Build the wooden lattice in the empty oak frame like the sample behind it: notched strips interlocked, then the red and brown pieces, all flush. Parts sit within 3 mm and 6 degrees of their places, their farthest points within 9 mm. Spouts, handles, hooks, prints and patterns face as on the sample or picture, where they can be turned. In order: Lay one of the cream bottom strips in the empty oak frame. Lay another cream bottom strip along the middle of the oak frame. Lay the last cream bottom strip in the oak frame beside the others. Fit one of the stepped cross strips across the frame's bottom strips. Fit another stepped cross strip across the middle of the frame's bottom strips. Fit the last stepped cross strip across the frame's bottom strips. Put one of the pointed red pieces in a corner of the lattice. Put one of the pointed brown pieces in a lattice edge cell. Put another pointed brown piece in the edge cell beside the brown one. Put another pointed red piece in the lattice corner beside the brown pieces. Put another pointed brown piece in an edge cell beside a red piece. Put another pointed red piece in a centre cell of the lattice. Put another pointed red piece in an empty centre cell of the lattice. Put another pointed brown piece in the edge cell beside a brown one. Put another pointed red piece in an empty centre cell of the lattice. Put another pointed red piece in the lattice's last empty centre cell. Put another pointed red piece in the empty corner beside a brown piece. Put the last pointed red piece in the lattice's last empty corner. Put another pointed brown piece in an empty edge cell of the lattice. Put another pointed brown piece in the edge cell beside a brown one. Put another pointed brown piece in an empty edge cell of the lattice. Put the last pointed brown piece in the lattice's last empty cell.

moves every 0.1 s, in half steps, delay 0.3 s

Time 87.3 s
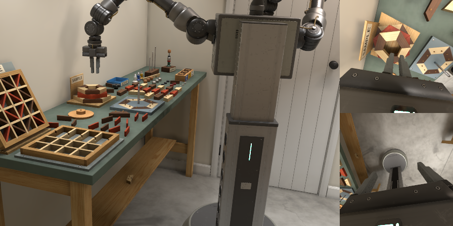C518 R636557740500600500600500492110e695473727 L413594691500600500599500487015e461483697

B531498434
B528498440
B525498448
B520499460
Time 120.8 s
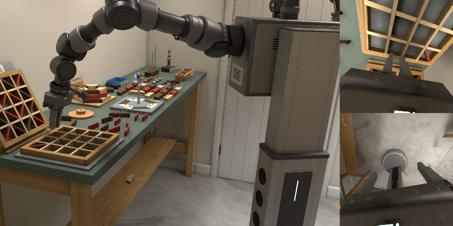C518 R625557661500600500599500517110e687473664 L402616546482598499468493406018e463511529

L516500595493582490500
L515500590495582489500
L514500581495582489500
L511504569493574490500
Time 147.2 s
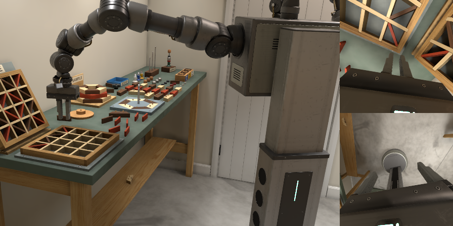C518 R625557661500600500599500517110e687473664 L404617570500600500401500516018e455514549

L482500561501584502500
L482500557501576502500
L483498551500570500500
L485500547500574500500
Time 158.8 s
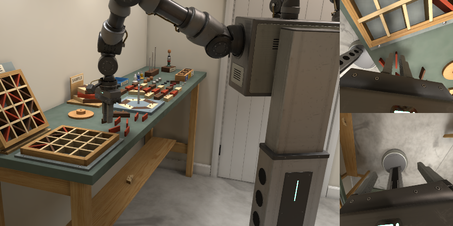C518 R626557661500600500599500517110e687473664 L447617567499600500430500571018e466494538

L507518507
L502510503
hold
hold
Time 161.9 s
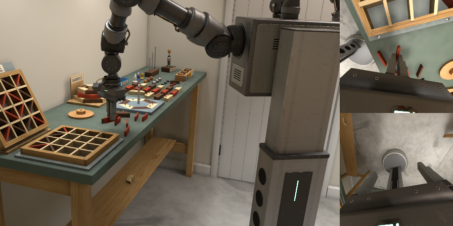C518 R626557661500600500599500517110e687473664 L448614569499600500431499572006e466494539

L444500431499586506500
L444498431499588506500
L444498431500588504500
L444498431500586504500
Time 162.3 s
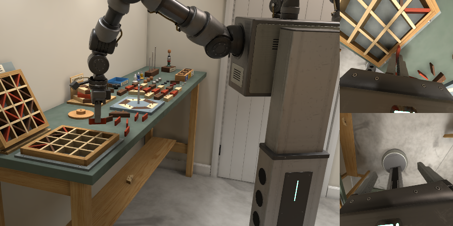C518 R625557661500600500599500517110e687473664 L436614556497600502482497598006e469491536

L443500430502586506500
L445498433500586504500
L454498444499584506500
L465502456499578506500
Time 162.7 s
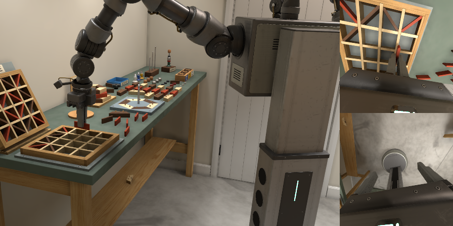C518 R625557661500600500599500517110e687473664 L425614542496600505541498591006e468492536

L470508465500556504500
L473514470501532502500
L481520479501514502500
L491524489
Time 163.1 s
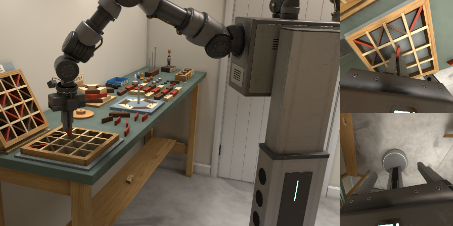C518 R625557661500600500599500517110e687473664 L416614531496600507584500555006e465496538

L497516495498500501500
hold
L502500499
hold
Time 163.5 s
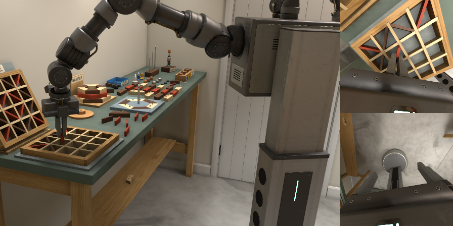C518 R625557661500600500599500517110e687473664 L413618527496600508589500546006e463502537

L500500500
hold
hold
hold
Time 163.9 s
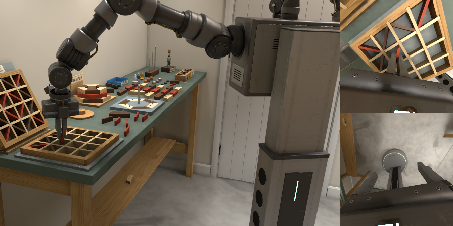C518 R626557661500600500599500517110e687473664 L413618527496600507588500547006e462503537

hold
L502504499502500499500
L502508499
L501510497
L501508494499500498500
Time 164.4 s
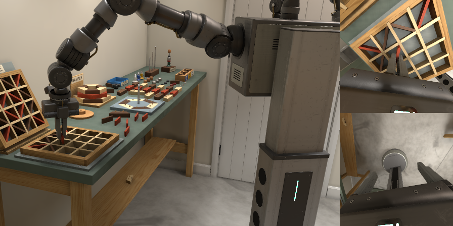C518 R625557661500600500599500517110e687473664 L413618527496600507588500547006e462503537

L502508496496500498500
L502508499493500497500
L501510502491500497500
L498510501492500495500
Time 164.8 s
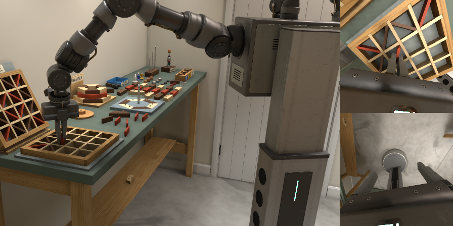C518 R625557661500600500599500517110e687473664 L413620526497600508588499547006e462505537

L498514501495500496500
L498516501
L500518500497500499500
L500518500
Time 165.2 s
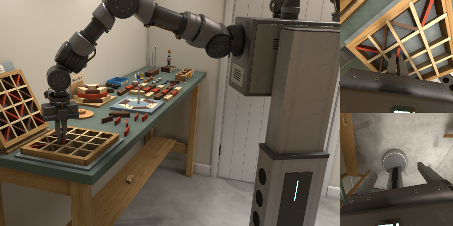C518 R626557661500600500599500517110e687473664 L413622526500600503588499547006e460506540

L500516500
L500514500
L500514500
hold
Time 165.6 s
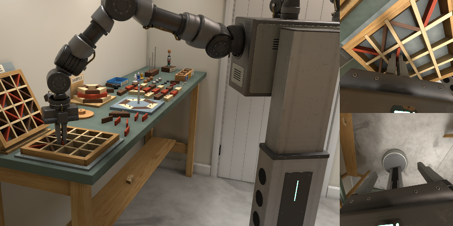C518 R626557661500600500599500517110e687473664 L413624526500600501588499547006e459508541

hold
L500502500
hold
hold
hold
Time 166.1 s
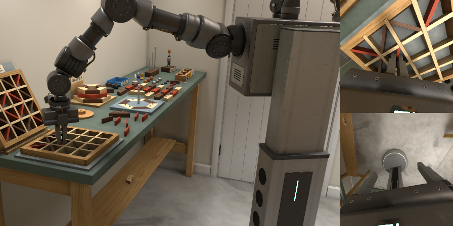C518 R626557661500600500599500517110e687473664 L413626526500600501588499547006e458509541

L500500500
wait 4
L500500500500500500510
L500500500500500500509
hold
hold
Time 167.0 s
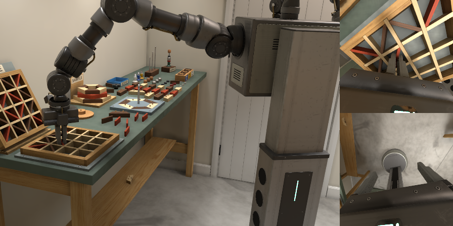C518 R625557661500600500599500517110e687473664 L413626526500600501588499547006e459509541

L500488500
L501464502
L515450512500504500500
L537454531500512500500
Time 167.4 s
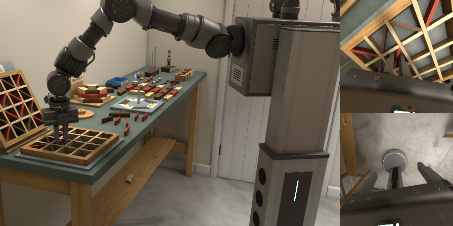C518 R625557661500600500599500517110e687473664 L413626526500600501588499547015e459509541

L559472550500520500500
L572486563499526498500
L577496567499528498503
L579500568500528500500
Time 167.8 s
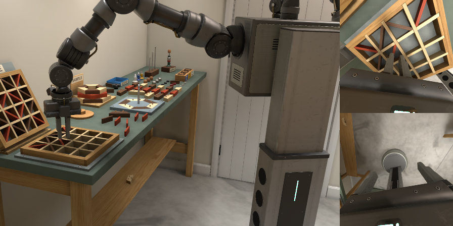C518 R625557661500600500599500517110e687473664 L416618529500600501590499544015e461501542

L579502568500528500500
L581500569500528500500
L581500569500526500500
L581500569500526500500
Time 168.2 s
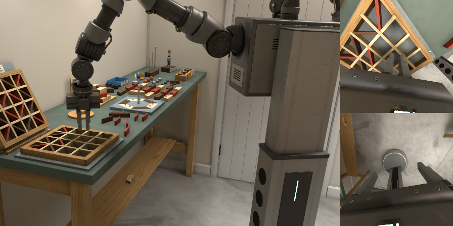C518 R625557661500600500599500517110e687473664 L431616542500600500597500526016e464491548

L579500568502528499500
L576500565502530499500
L568502558500526500500
L555510548500520500500
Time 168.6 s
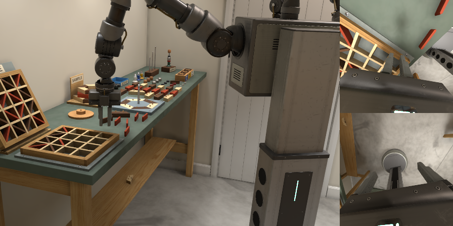C518 R626557661500600500599500517110e687473664 L448616557500600500600500507018e466486553

L538516533499512498500
L521520518
L510518508
L504512502
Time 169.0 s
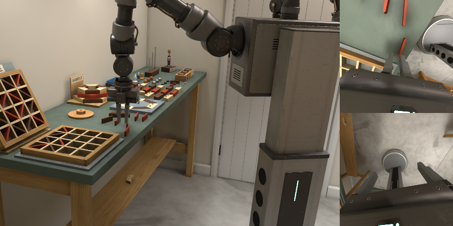C518 R626557661500600500599500517110e687473664 L461617569499600500599501489018e465486557

hold
hold
hold
hold
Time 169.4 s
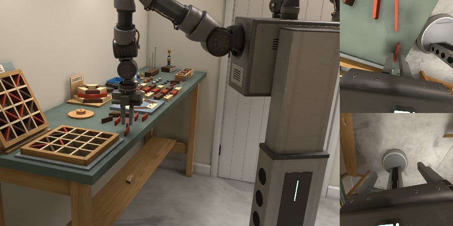C518 R625557661500600500599500517110e687473664 L464621571500600500599500487018e463489558

hold
hold
L500506500
L500514500
L500524500
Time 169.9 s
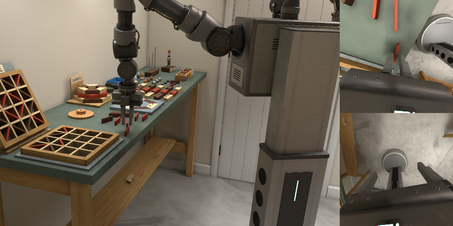C518 R625557661500600500599500517110e687473664 L464621571500600500599500487018e463489558

L499532498
L499528498
L500520500501502502482
hold
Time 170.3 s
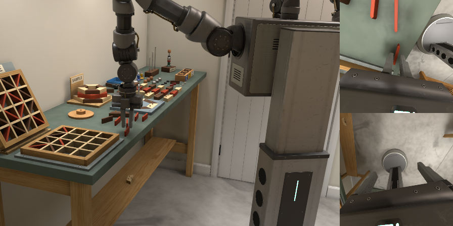C518 R626557661500600500599500517110e687473664 L464624571500600500599500487018e461492558

hold
L502500499
hold
hold
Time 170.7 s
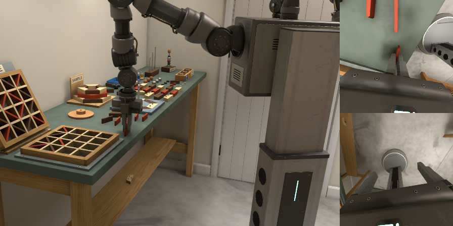C518 R625557661500600500599500517110e687473664 L464628571500600500599500486006e459496558

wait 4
L500494500
L500470500
L497444499500498500500
L486432490500486500500
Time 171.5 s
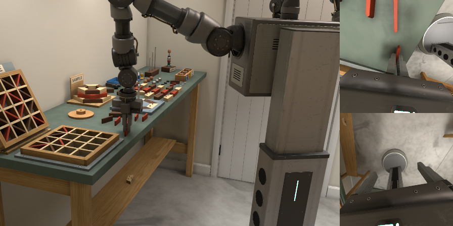C518 R625557661500600500599500517110e687473664 L464628571500600500599500486006e459496558

L474442481500472500500
L461462473501450502500
L452484469504430502500
L444498465504420502500
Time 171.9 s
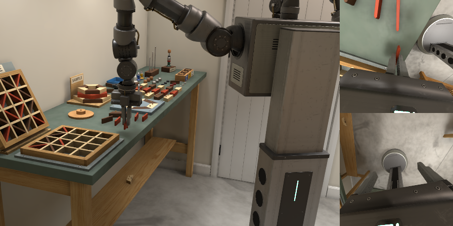C518 R625557661500600500599500517110e687473664 L463619570500600500599500489006e464487557

L437500462502418503500
L438498459500418504500
L440498458500418504500
L441498460502418503500
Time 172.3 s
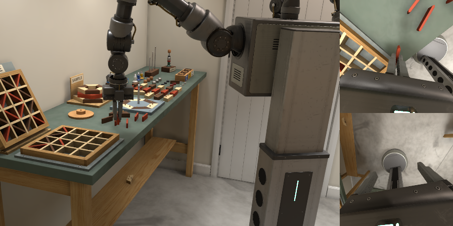C518 R625557661500600500599500517110e687473664 L454614564498600501594501533006e468483554

L438500459503418505500
L437500457503418505500
L437500457502418503500
L441498460502418503500
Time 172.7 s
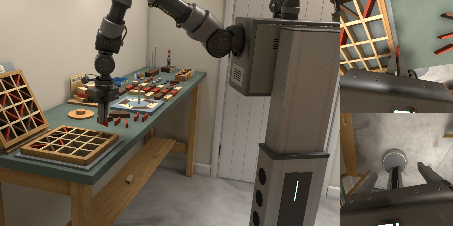C518 R626557661500600500599500517110e687473664 L441614556496600501561502580006e467485549

L442498461500418504500
L453498468500420504500
L465502475502428503500
L470508479501448502500
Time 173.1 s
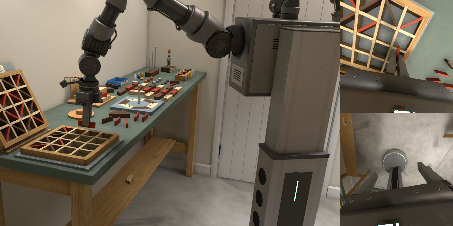C518 R625557661500600500599500517110e687473664 L428614547493600499507501600006e466489544

L471514481501470502500
L479520485
L488524493500496500500
L495516496
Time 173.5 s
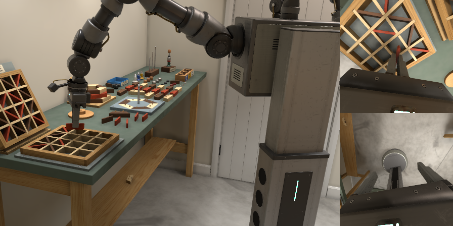C518 R625557661500600500599500517110e687473664 L420614542493600497459500591006e465494541

L499506498
hold
hold
L500502500
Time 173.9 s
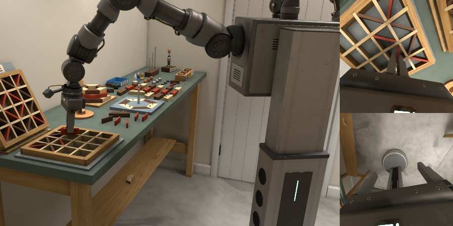C518 R625557661500600500599500517110e687473664 L417618539493600496453500588006e463498541

L500506500
L502510499
L504508500
L506506501501500497500
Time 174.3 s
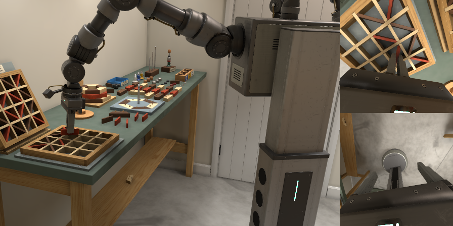C518 R626557661500600500599500517110e687473664 L417618539492600496453500588006e463498541

L504508502503500493500
L501510502505500492500
L500512500505500492500
L500512500503500493500
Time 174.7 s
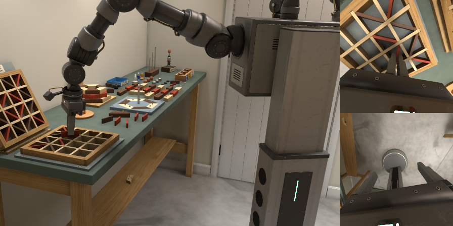C518 R625557661500600500599500517110e687473664 L417620539493600496453500588006e462500541

L499512498
L500512500501500497500
L500512500
L500510500
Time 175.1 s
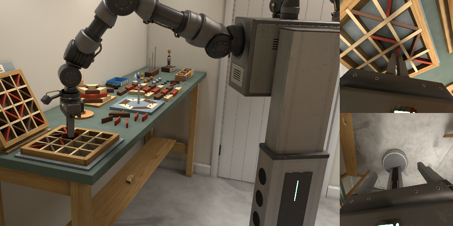C518 R625557661500600500599500517110e687473664 L417622539499600499453500588006e461503541

L500510500
L500510500
L500508500
L500506500500500500500
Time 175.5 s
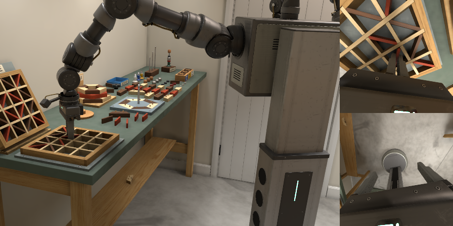C518 R625557661500600500599500517110e687473664 L417625539500600499453500588006e460505542

hold
hold
L497502499
hold
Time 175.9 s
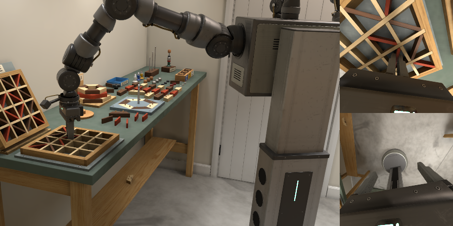C518 R626557661500600500599500517110e687473664 L417626539500600500453500588006e459506542

hold
L500502500
L500500500
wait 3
L500500500500500500510
L500500500500500500509
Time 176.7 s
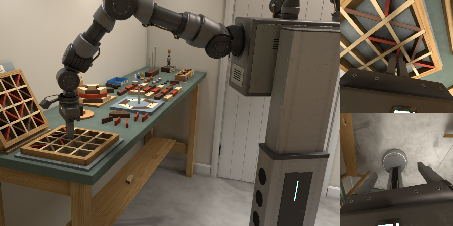C518 R625557661500600500599500517110e687473664 L417626539500600500453500588006e459506542

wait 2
L500496500
L502474503
L505450508
L518448539500492500500
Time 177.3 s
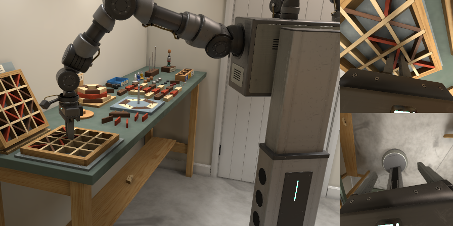C518 R625557661500600500599500517110e687473664 L417626539500600500453500588015e459506542

L530466576500486500503
L536486600500482500500
L536496608500480500500
L537502609502480499500
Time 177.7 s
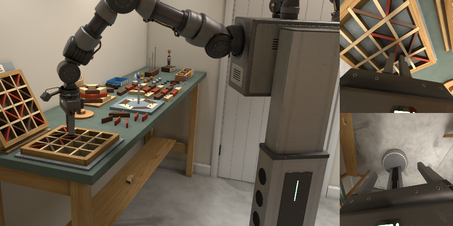C518 R625557661500600500599500517110e687473664 L418618542500600500452500588015e462499542

L540502610502480499500
L542500609500480500500
L540498610500480500500
L539500608500480500500
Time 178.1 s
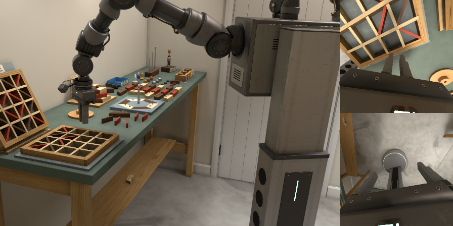C518 R625557661500600500599500517110e687473663 L425616564500600500440500580018e462497546

L538502607502480499500
L534506597502480499500
L528510580500484500500
L519518552500490500500
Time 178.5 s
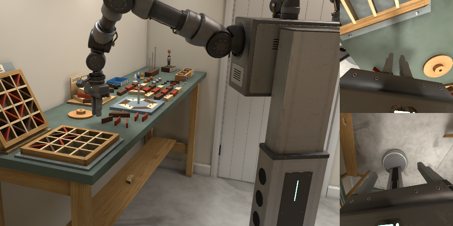C518 R626557661500600500599500517110e687473664 L433616586500600500430500571018e459501551

L510522527
L504516509
L502508503
hold
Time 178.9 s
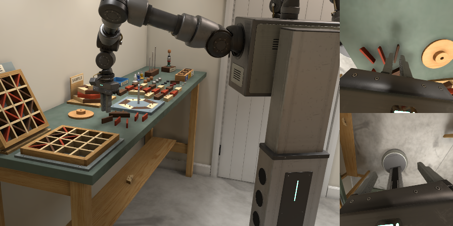C518 R625557661500600500599500517110e687473663 L439618602500600500422500563018e454509557

hold
hold
L500504500
L500512500
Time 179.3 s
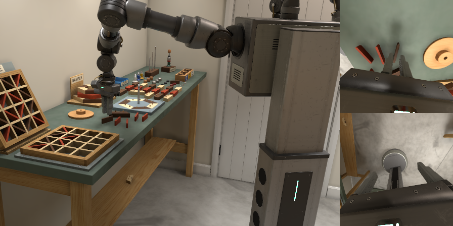C518 R625557661500600500599500517110e687473664 L439621603500600500422500562018e453512557

L502524499
L502532499
L499528498
L499520498
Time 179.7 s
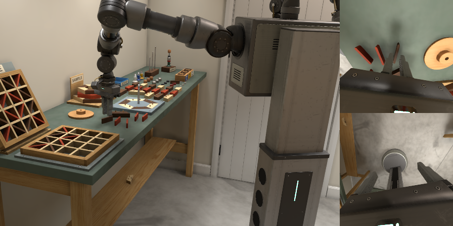C518 R626557661500600500599500517110e687473664 L440622604500600500422500562018e453513558

hold
hold
L502500499
L502500499500500500482
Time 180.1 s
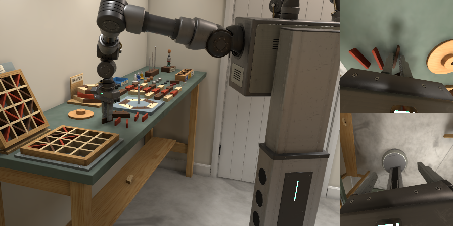C518 R625557661500600500599500517110e687473664 L439628603500600500422500562018e452517558

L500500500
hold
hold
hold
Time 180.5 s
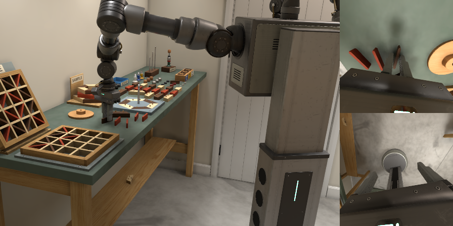C518 R625557661500600500599500517110e687473664 L440628603500600500422500562017e452517558

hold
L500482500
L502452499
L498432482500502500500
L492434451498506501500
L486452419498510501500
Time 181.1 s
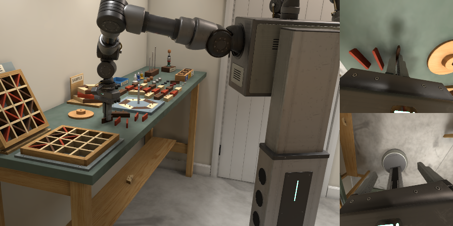C518 R625557661500600500599500517110e687473664 L440627603500600500422500562006e452516558

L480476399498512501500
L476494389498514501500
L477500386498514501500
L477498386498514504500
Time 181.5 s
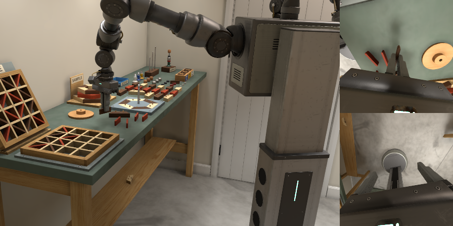C518 R626557661500600500599500517110e687473664 L438615595499600499424500565007e457502553

L478498388498514504500
L480498387498514504500
L480498387497514502500
L478498388497514502500
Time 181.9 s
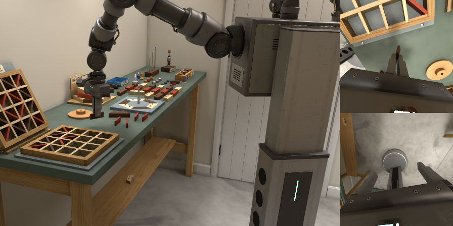C518 R625557661500600500599500517110e687473664 L433614572498600499431500572006e463494545

L478500388497514502500
L477498386498514504500
L477498386499514503500
L479498390499514503500
